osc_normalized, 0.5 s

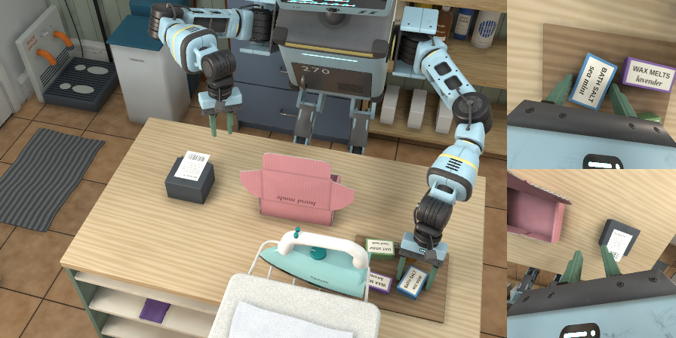R 528 -236 253, 14 1 -99, 53 -85 7, 34. L 729 351 26, 38 -6 -93, -12 -99 1, 67. Base. Camera 1638 224 1363, -65 -22 -73, -28 96 -4

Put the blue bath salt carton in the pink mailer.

[0.000, 0.000, 0.000, 0.000, 0.000, 0.000, 0.38, 0.000, 0.000, -0.006, 0.000, 0.000, 0.000, -0.09, 0.000, 0.000, 0.000]
